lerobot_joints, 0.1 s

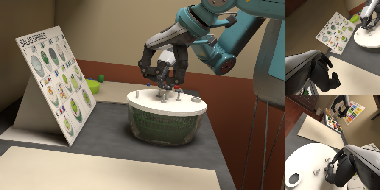R joints 9 27 -12 127 31 -87 4, 399 -202 144, -1 0 -100, 90 43 -1, 7, tips 18 30 107, 18 62 108, 7 44 68. L joints 79 22 -79 71 82 -55 -9, 571 46 222, 0 0 -100, -57 82 0, 10, tips 18 -29 107, 18 -65 108, 7 -44 74. Torso joints 473. Base. Camera 985 735 402, -46 -85 -25, -89 45 11
{"right_j1.pos": 8.8, "right_j2.pos": 26.8, "right_j3.pos": -12.5, "right_j4.pos": 126.8, "right_j5.pos": 30.7, "right_j6.pos": -86.7, "right_j7.pos": 4.2, "right_grip.pos": 8, "right_thumb_x.pos": 17.5, "right_thumb_y.pos": 30.2, "right_thumb_z.pos": 106.6, "right_index_x.pos": 17.9, "right_index_y.pos": 61.6, "right_index_z.pos": 107.9, "right_middle_x.pos": 6.5, "right_middle_y.pos": 43.6, "right_middle_z.pos": 68.0, "left_j1.pos": 79.0, "left_j2.pos": 22.2, "left_j3.pos": -79.0, "left_j4.pos": 71.2, "left_j5.pos": 82.3, "left_j6.pos": -55.0, "left_j7.pos": -9.2, "left_grip.pos": 10, "left_thumb_x.pos": 17.8, "left_thumb_y.pos": -29.4, "left_thumb_z.pos": 106.6, "left_index_x.pos": 17.5, "left_index_y.pos": -65.0, "left_index_z.pos": 107.8, "left_middle_x.pos": 6.6, "left_middle_y.pos": -43.6, "left_middle_z.pos": 73.8, "t1.pos": 473.4, "forward.pos": 0.0, "left.pos": 0.0, "turn_left.pos": 0.0}

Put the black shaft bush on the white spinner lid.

{"right_j1.pos": 8.1, "right_j2.pos": 26.8, "right_j3.pos": -12.6, "right_j4.pos": 126.1, "right_j5.pos": 30.3, "right_j6.pos": -85.4, "right_j7.pos": 3.8, "right_grip.pos": 5, "right_thumb_x.pos": 17.2, "right_thumb_y.pos": 31.3, "right_thumb_z.pos": 105.7, "right_index_x.pos": 17.9, "right_index_y.pos": 58.7, "right_index_z.pos": 106.7, "right_middle_x.pos": 6.5, "right_middle_y.pos": 43.6, "right_middle_z.pos": 68.7, "left_j1.pos": 79.0, "left_j2.pos": 22.2, "left_j3.pos": -79.0, "left_j4.pos": 71.2, "left_j5.pos": 82.3, "left_j6.pos": -55.0, "left_j7.pos": -9.2, "left_grip.pos": 10, "left_thumb_x.pos": 17.8, "left_thumb_y.pos": -29.5, "left_thumb_z.pos": 106.6, "left_index_x.pos": 17.6, "left_index_y.pos": -64.9, "left_index_z.pos": 107.7, "left_middle_x.pos": 6.6, "left_middle_y.pos": -43.7, "left_middle_z.pos": 74.0, "t1.pos": 473.4, "forward.pos": 0.1, "left.pos": 0.1, "turn_left.pos": 0.0}
